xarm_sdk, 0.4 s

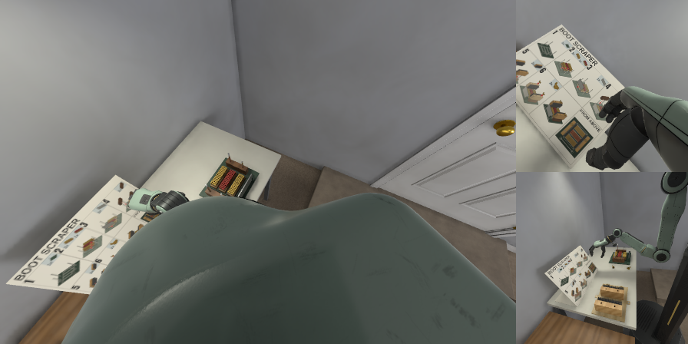R 494 225 189, 27 13 -95, 70 65 29, 68, tips 19 12 149, 28 100 150, 5 100 150, -16 101 146. Base. Camera 83 -35 890, 39 -25 -89, -55 -83 0
arm.set_servo_cartesian([494.1, 224.7, 188.6, 163.0, 4.9, 131.6])
arm.set_gripper_position(505)
arm.move_thumb(19.3, 12.3, 148.8)
arm.move_index(27.6, 99.8, 150.3)
arm.move_middle(5.3, 99.9, 149.8)
arm.move_ring(-16.0, 100.7, 145.8)
base.move(0.0, 0.0, 0.0)

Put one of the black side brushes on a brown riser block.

arm.set_servo_cartesian([446.9, 282.8, 175.5, 165.3, 7.0, 148.7])
arm.set_gripper_position(504)
arm.move_thumb(19.4, 12.0, 148.8)
arm.move_index(27.6, 99.3, 150.3)
arm.move_middle(5.4, 99.4, 149.9)
arm.move_ring(-15.9, 100.1, 145.8)
base.move(0.1, 0.0, 0.0)
